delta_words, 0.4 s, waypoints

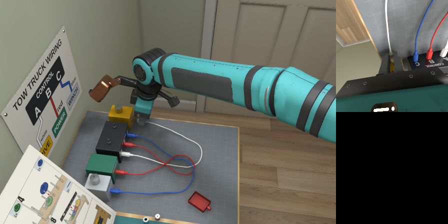R -84 749 673, -17 98 3, -15 0 -99, 11. Camera 780, 0 73 69, 100 0 0

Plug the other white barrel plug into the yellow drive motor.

R left 6 away 1 close 11
